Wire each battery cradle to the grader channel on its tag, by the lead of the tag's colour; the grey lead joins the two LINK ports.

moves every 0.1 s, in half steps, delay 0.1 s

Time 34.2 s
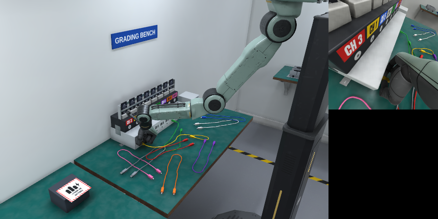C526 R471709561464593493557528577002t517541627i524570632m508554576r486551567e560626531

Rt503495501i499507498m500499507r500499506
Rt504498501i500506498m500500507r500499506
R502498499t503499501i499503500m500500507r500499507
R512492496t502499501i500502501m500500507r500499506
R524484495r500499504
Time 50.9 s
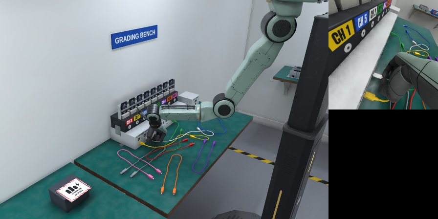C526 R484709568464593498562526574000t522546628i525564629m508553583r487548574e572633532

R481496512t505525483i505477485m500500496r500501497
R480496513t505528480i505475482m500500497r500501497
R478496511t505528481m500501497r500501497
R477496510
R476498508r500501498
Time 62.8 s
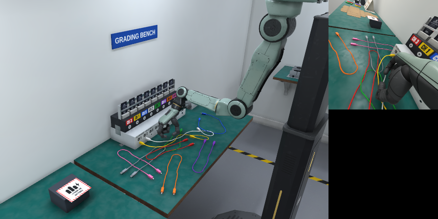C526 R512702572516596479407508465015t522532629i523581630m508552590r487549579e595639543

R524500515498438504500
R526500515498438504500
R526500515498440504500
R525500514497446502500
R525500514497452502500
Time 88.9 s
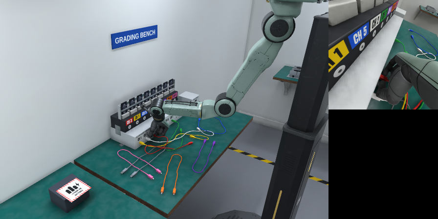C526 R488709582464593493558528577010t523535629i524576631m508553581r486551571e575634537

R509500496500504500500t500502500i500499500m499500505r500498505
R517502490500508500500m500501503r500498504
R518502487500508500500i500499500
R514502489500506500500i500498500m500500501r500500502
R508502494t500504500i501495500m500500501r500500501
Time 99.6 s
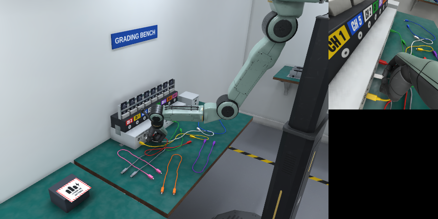C526 R483709569454589499562533571000t519550627i525567630m508553576r486551568e576634532

R472498516
R471498514
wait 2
R485498506
R494496499t508526482m500501500r500501500
R496498498t506518488i504481487m500500503r500500502
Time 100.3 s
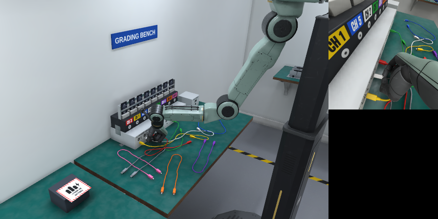C526 R483709569453588499562533571000t520550627i525567630m508553576r486551568e576635532

R496498498t503502497i501496496m500498508r500499506
Rt502490501i499507500m499499508r500496509
Rt502489502i499509501m499500507r500497508
Rt502489502i499509502m500500506r500499506
Rt500495500i499506501r500501503
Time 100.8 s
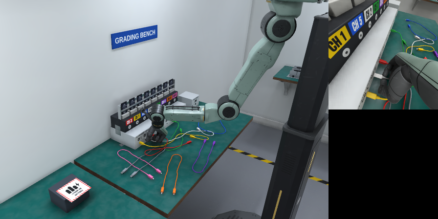C526 R483709568453588498560534572001t522541628i524572630m508552585r487548577e577635532

Rt500499500i499505501m500500503
R504500502t500499500i499506501
R515492496t500498500i499507500
R528484494i499507500
R548474494502500496500
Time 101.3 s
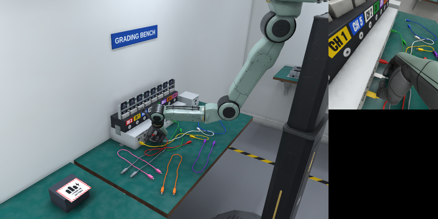C526 R483708568453588497560534572010t522536629i523579631m508552590r487548580e579636531

R564468499508500491500
R579466509516498485500i500500501
R586470518520498480500i500497500
R584476525519500478500i501496500
R575480527518500481500i501496499
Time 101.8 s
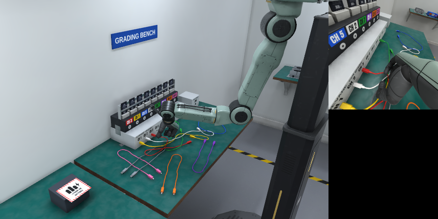C526 R502700570462592506562520576013t522534629i523582631m508552590r487549580e593640529

R564484525515500484500
R554488522513502488500i500499500
R542490519508502491500
R530492513505500494500
R516498508
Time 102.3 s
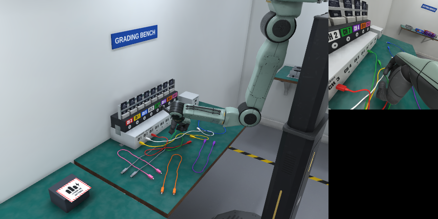C526 R520696577475595518564502577011t522535629i523578631m508552590r487549580e603642528

hold
hold
hold
R500494500
R500480500e500482500
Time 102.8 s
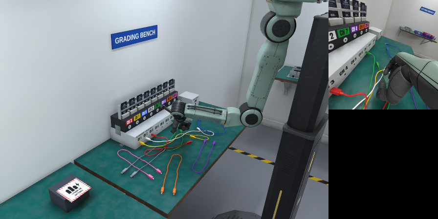C526 R522695578476595519564501577011t522535629i523578631m508552590r487549580e604642528

R500466500e500464500
R500456500e500456500
R502452499e500458500
R500454500e500460500
R500466500e500462500
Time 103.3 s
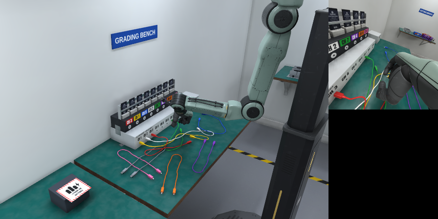C526 R522684578476595519564501577011t522535629i523578631m508552590r487549580e604633528

R500482500e500470500
hold
hold
hold
hold
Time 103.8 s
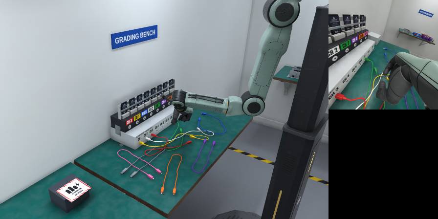C526 R522681578476595519564501577011t522535629i523578631m508552590r487549580e604627528

R502502499498490501500
R503506498497478502500
R508510497494466505500
R509510498490456507500
R509512498488448507500
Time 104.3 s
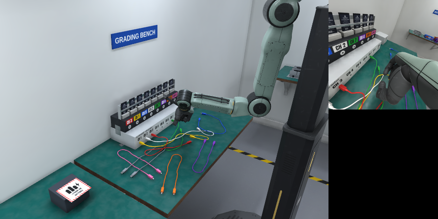C526 R522682577471595510547505588011t522535629i523578631m508552590r487549580e611628527

R508512497486442505500
R506510498488444504500
R503508498490448503500
R503508498490450500500
R504508499490450500500
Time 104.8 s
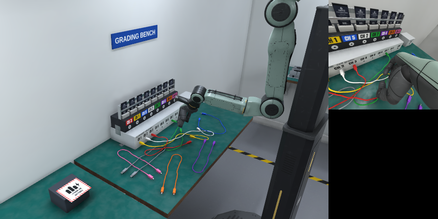C526 R524685575471594483497517598011t522535629i523578631m508552590r487549580e625627522

R503506500490452500500
R502508499492452499500
R502508499493450498500
R503508498494448495500
R503508498494444495500
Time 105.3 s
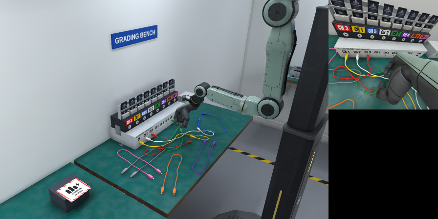C526 R525688574486592464453526584011t522535629i523578631m508552590r487549580e623628521

R502508499494442495500
R500508497495438494500
R502508496498436494500
R502508496498438497500
R502508496498438497500
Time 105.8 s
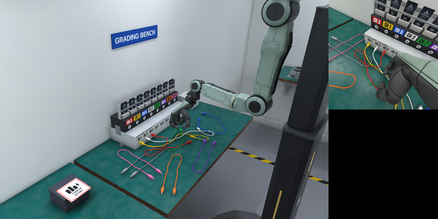C526 R527690573514590460416532543011t522535629i523578631m508552590r487549580e612628528

R502508496500436497500
R502508496500436500500
R501508494501436502500
R502508493500438503500
R504508492498438504500
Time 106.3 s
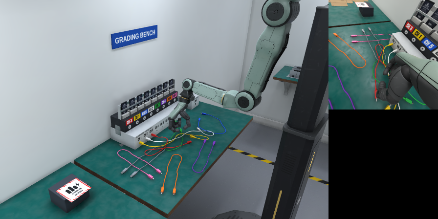C526 R528692572535590475406533487011t522535629i523578631m508552590r487549580e602627537

R502508493498436504500
R504508495496438505500
R504508495495438506500
R505508494495438506500
R505508494493438508500
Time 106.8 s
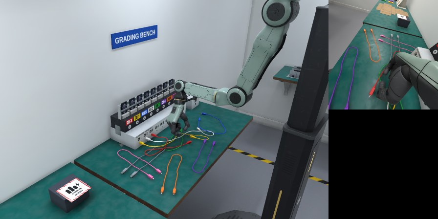C526 R529695571539592496430527434011t522535629i523578631m508552590r487549580e593624544

R504510492490438507500
R504510492489438506500
R505508494488438504500
R507508492488440504500
R507510492487442502500
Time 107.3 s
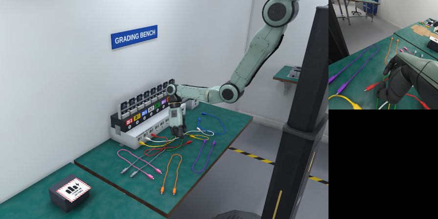C526 R531698569532594509479516403011t522535629i523578631m508552590r487549580e584621548

R507510492484442499500
R505510494486448498500
R506510495489454498500
R506508495490460497500
R506508495493468498500
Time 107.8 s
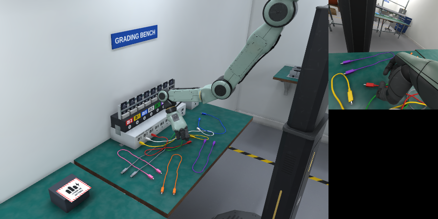C526 R533701568527596511529503404011t522535629i523578631m508552590r487549580e574616550

R504506495494476499500
R505504496496482498500
R502502499498490497500
hold
hold
